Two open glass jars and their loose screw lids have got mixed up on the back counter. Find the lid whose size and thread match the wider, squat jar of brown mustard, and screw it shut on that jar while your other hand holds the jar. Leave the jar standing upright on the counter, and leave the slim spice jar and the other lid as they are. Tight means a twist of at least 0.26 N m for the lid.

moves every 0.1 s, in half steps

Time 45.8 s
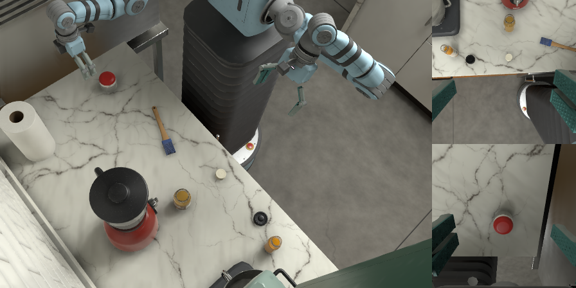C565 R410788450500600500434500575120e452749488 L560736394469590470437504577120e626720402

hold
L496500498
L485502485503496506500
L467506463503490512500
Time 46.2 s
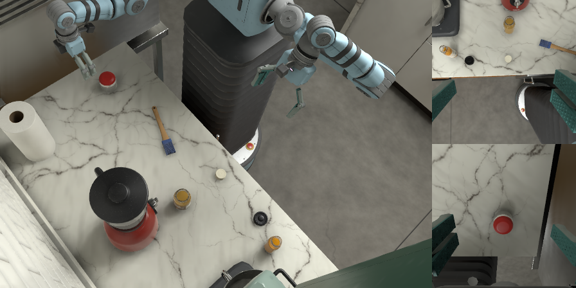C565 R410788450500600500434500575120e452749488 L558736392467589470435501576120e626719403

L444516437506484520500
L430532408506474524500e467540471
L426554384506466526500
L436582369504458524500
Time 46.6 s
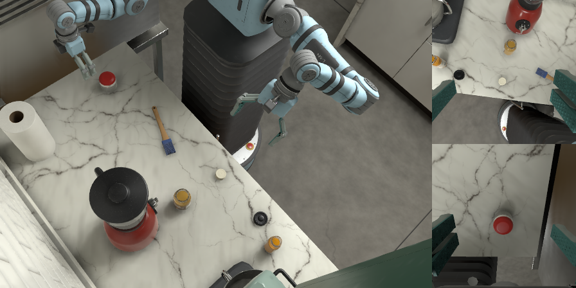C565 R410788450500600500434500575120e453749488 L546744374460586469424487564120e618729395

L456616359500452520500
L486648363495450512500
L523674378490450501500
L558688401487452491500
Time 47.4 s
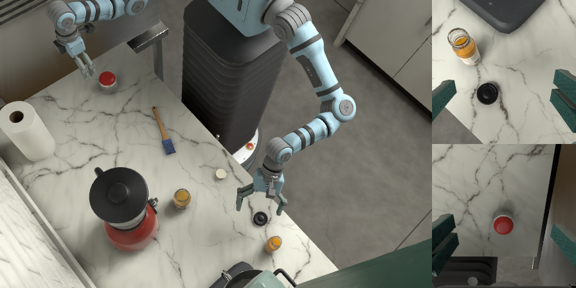C565 R410788450500600500434500575120e452749488 L563813335489583445401495513120e616761403

L549556506495492486500
L522526504
L506506501
hold
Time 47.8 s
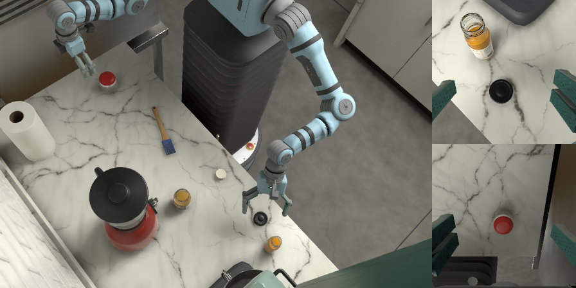C565 R410788450500600500434500575120e452749488 L567818336494582443401500510120e618764406

hold
L504524504500500500460
L509548507500500500460
L509562507500500500460
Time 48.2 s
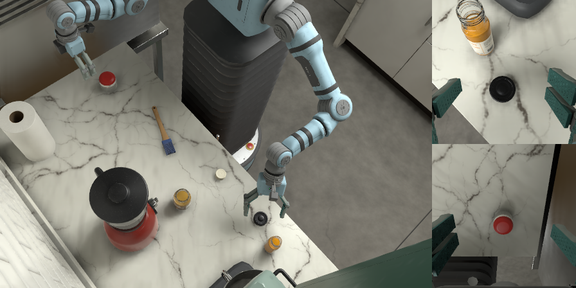C565 R410788450500600500434500575120e452749488 L568825336494582443401500510101e617767408

L506562505500500500460
L502554504500500498476
L500538502
L500520500498500500500
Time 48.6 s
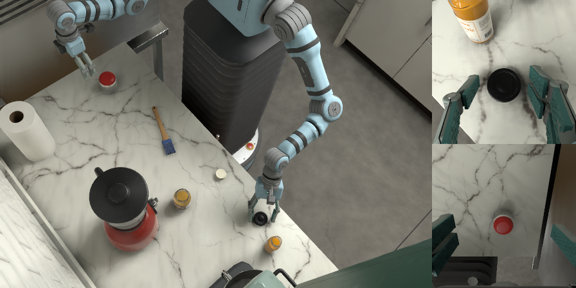C565 R410788450500600500434500575120e453749488 L569835337494582443401500510068e613776412

hold
L500500502
hold
L500500500500500500460
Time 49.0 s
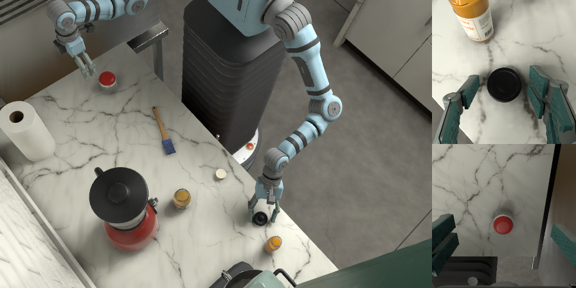C565 R410788450500600500434500575120e453749488 L569835337494582442401500510068e613776413

L500500500500500500460
L500500500500500500460
L502502500500500500460
L502504500500500500490
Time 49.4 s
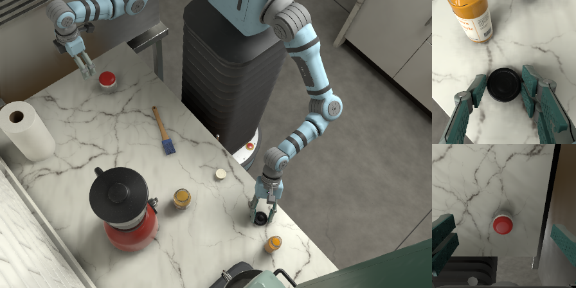C565 R410788450500600500434500575120e452749488 L569835337494581442401500510049e613776413

L502504500502500498490
L502504500502500498490
L502504500500500500500
L502500500
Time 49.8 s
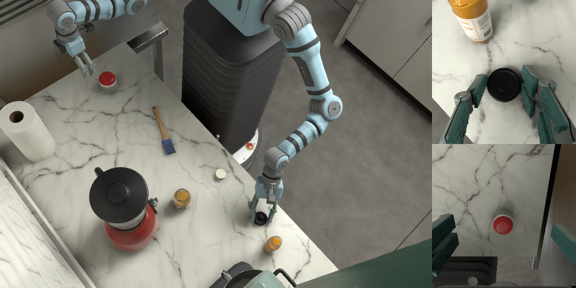C565 R410788450500600500434500575120e453749488 L569835337494581442401500510049e613776413

L502478498
L500454498
L488438503500508500500
L475434508500518500500
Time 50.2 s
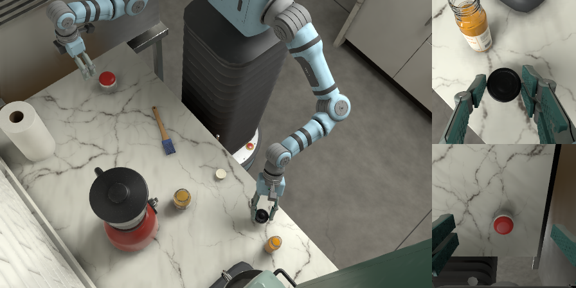C565 R410788450500600500434500575120e453749488 L567825337492581442401500514049e617770410

L461448513502528500500
L449468516502534500500
L441480517500536500500
L439484519500538502500
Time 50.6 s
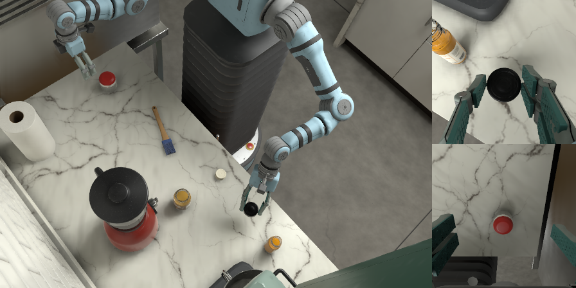C565 R410788450500600500434500575120e453749488 L556818341479582447407501538049e617766407

L434482526500538502500
L426478530500538502500
L419476537500538502500
L411474540500540500500
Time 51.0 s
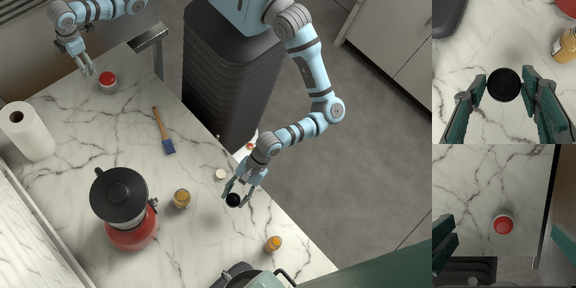C565 R410788450500600500434500575120e453749488 L540814348464582455421500562049e612771407

L407474538500540500500
L407476536500538502500
L414480532500534502500
L426484527500528502500
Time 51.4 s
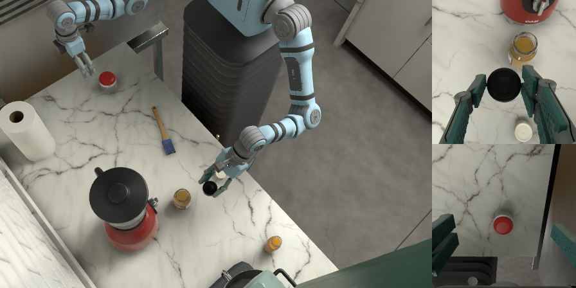C565 R410788450500600500434500575120e453749488 L521809355454582465441501580049e597781407

L442488521502522502500
L459490514500516500500
L479494508500510500500
hold
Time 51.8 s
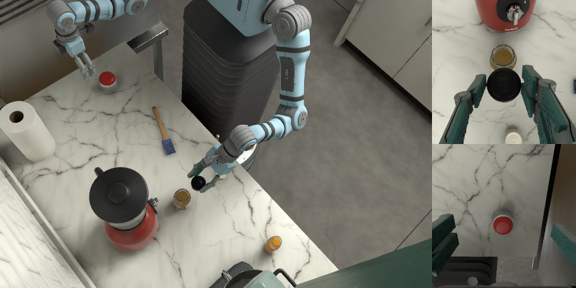C565 R410788450500600500434500575120e453749488 L514807358451582471449500586049e587784407

L500498500
hold
L498500498
L481502488
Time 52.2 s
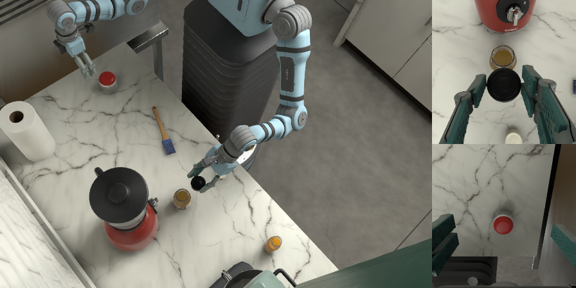C565 R410788450500600500434500575120e453749488 L513808357450582471449500586049e586784407

L462506475
L451510470
L451514470
L464520477
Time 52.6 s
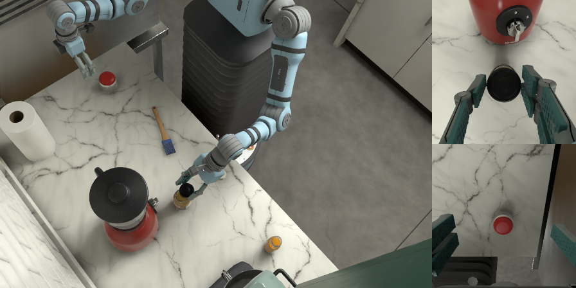C565 R410788450500600500434500575120e453749488 L504810351451582472450499586049e573784407

L479522486
L492514495
R502498502
hold
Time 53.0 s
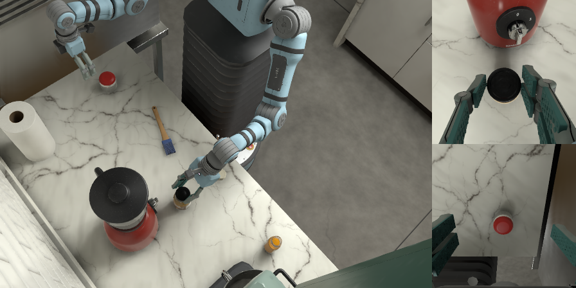C565 R410788450500600500434500575120e453749488 L502813349450582471449500586049e569785407

L500500500
L500502500
L498506500
L498510500
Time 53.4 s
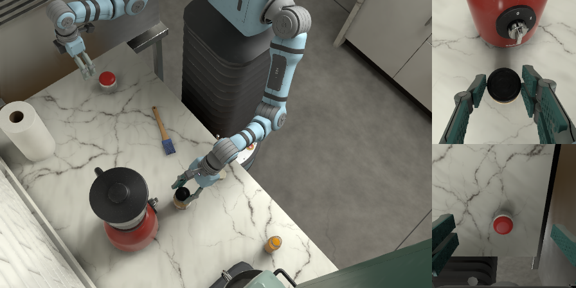C565 R410788450500600500434500575120e452749488 L501814349450582471449500586049e569785408

L500510500
L502510500
hold
L500500500
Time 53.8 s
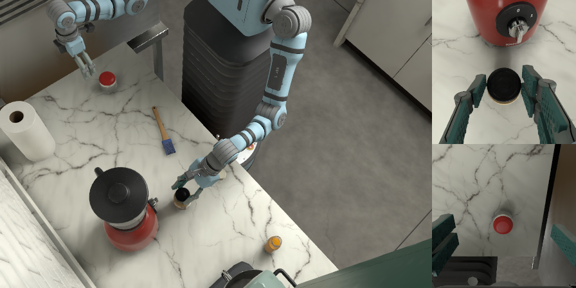C565 R410788450500600500434500575120e452749488 L501815349450582471449500586049e570785408

hold
hold
hold
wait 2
L500500500500500500537
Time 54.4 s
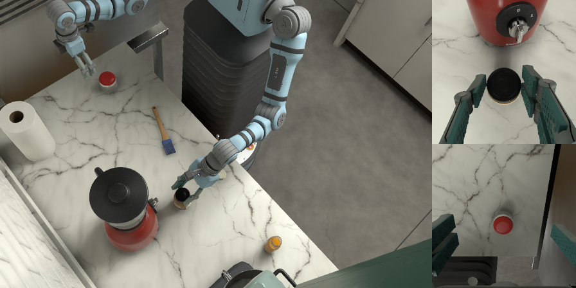C565 R410788450500600500434500575120e452749488 L501815349450582471449500586049e569785408

hold
hold
hold
hold
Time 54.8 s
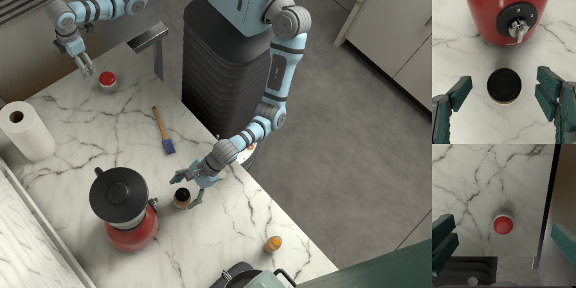C565 R410788450500600500434500575120e452749488 L501815349450582471449500586086e569785408

hold
hold
L500506502497502506500
L500514500493506513500
L500520500490508519500
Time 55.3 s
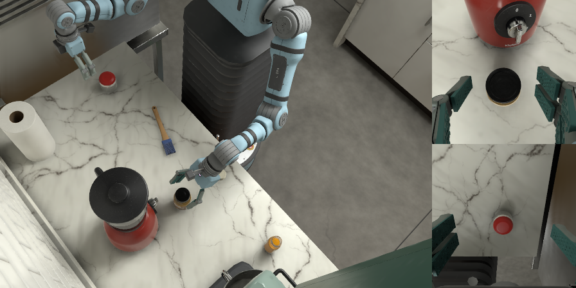C565 R410788450500600500434500575120e452749488 L501816349447579470451500587086e572786409

L502526500486510523500
L500528500486512527500
L500528500486514529500
L500530500486514529500
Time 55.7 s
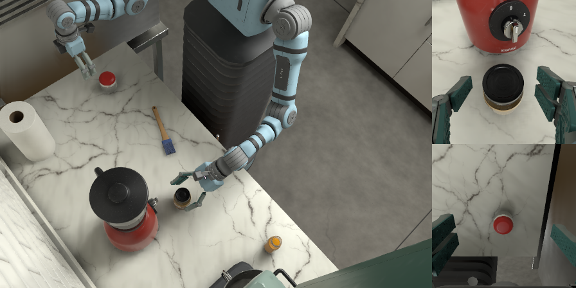C565 R410788450500600500434500575120e452749488 L501822349431565469459500591086e580789412

L500532500487514531500
L498530500488512529500
L500532500488510529500
L500528498490510525500
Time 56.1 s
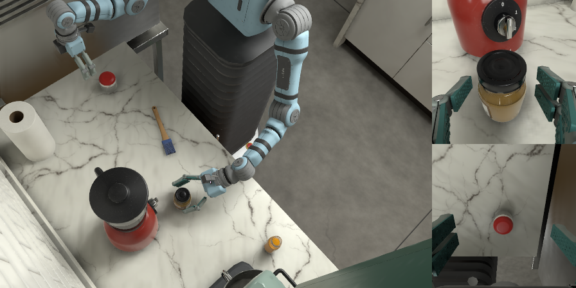C565 R410788450500600500434500575120e452749488 L500829350415545471468499595086e582790415

L500522496492508521500
L498518498495506516500
L498512500495504512500
L498506500497502508500
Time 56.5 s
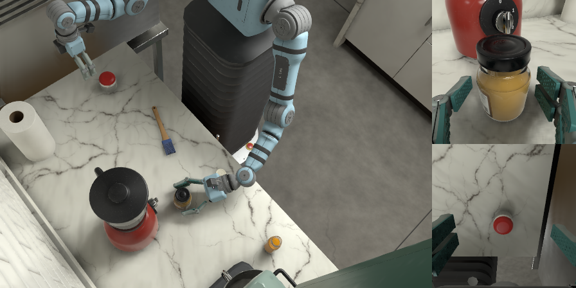C565 R410788450500600500434500575120e452749488 L500833349409532474472500596086e577789413

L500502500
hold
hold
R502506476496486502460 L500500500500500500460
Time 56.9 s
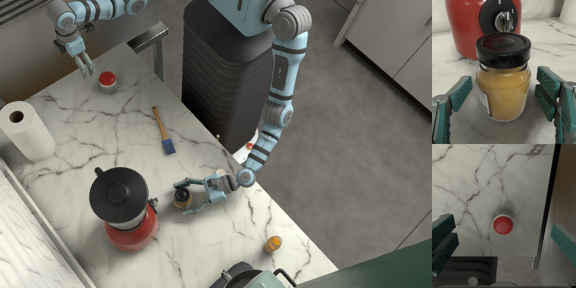C565 R410788450500600500434500575120e452749488 L500833349409531474473500596086e576789412

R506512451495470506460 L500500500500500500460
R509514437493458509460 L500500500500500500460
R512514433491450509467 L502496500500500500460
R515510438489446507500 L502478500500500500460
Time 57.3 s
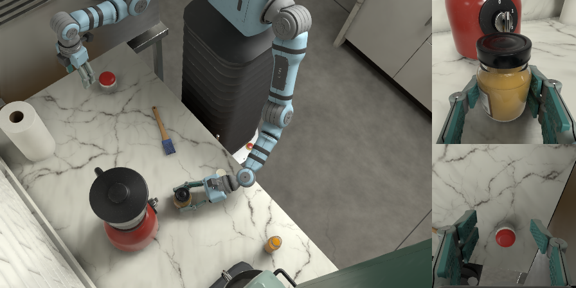C565 R412791438496600495415499553070e455744483 L500833349409531474473500596058e577789413

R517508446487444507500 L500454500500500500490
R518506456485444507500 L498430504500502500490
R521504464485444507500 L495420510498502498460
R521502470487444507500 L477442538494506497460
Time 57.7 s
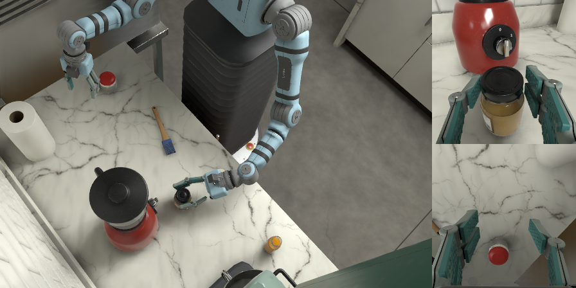C565 R416792428496599484401498515070e458746481 L500821349409532474473500596059e585789413

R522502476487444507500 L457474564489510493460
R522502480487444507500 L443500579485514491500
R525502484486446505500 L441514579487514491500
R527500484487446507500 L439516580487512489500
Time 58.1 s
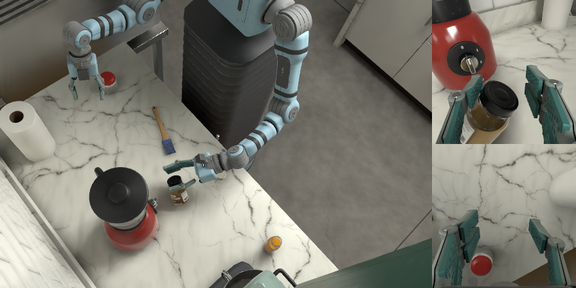C565 R421792424499597474404492474070e460752482 L489819364409536478480511597059e582794421

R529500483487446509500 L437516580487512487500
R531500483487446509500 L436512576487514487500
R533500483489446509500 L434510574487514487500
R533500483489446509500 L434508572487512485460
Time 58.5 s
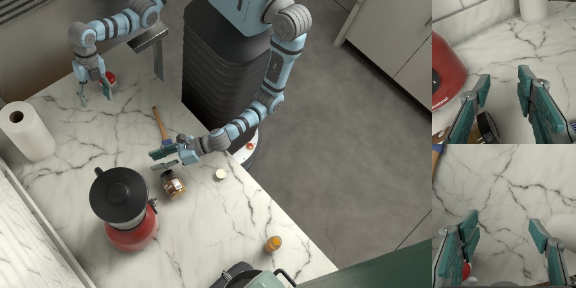C565 R427792420505594466423482439070e463757482 L475822380411542481490523597029e570799432

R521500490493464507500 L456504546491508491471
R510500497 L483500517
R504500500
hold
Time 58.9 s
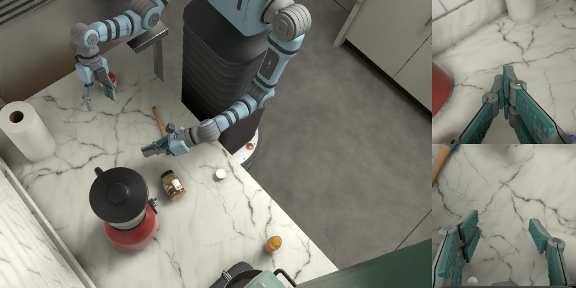C565 R430792419508593464434477428070e464759482 L469822386412545482494528596000e565800437

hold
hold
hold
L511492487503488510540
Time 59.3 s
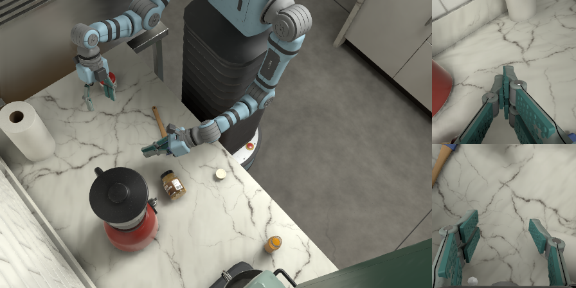C565 R430792419508593464434478428070e464759482 L470822386412545482495527596000e565800437

L524484472508474521540
L535476461513464531540
L538472457515458537540
L536468453518456543540
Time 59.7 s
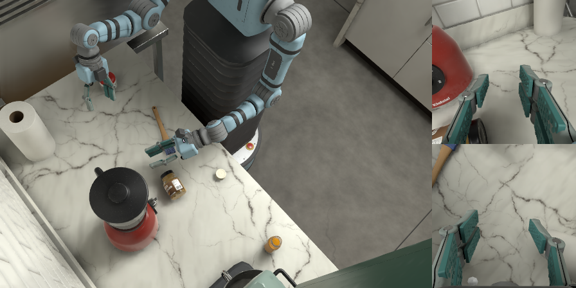C565 R430792419508593464434478428070e464758482 L476817379411529465468515593052e572801439

L534468451520456544530
L532470451520456546500
L532474453520458548500
L530476455520460550500
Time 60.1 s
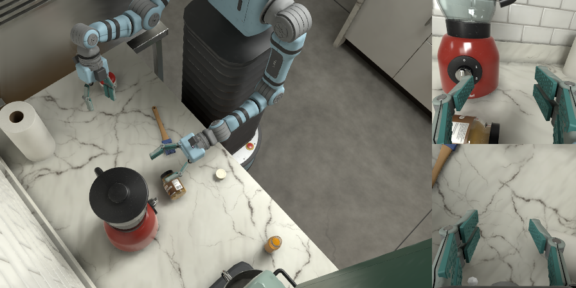C565 R430792419508593464434478428070e464759482 L483811368419508442441486580082e574802443

L530480455518462551500
L531482459519464553500
L529484463517464555500
L527484468515466555500
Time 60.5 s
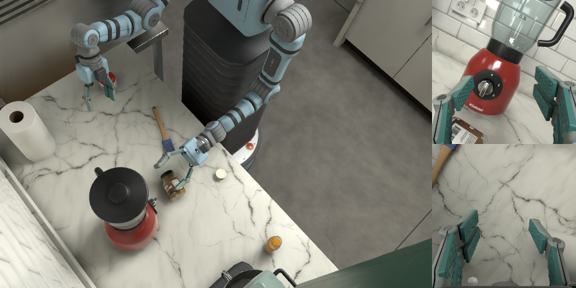C565 R430792419508593464434478428070e464759482 L489807360437490423436451559082e569802444

L525482470515466555500
L523482470515468555500
L522486472517468555500
L520488476517468557500
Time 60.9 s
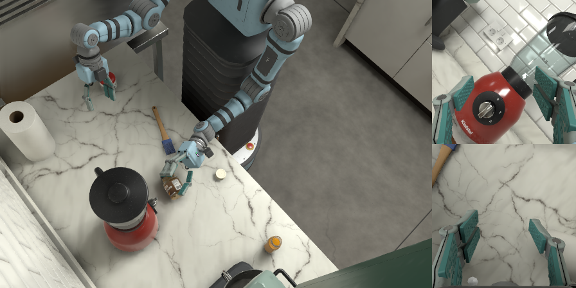C565 R430792419508593464434478428070e464759482 L495803353463479409451422538082e560800443

L518490478517468555500
L512494481517466555500
L507498483519466555500
L505500490521466552500
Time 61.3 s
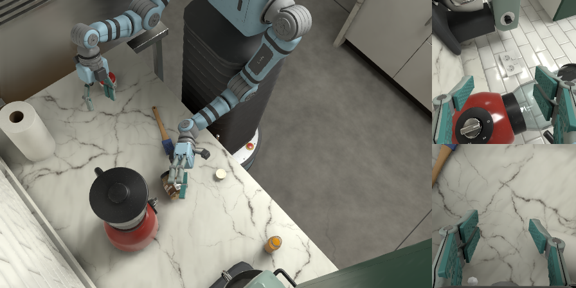C565 R430792419507593464434478428070e464759482 L497802349493481402480404520082e547796441

L503502494523466552500
L504504500525466552500
L506504501525464552500
L507504507522464550500
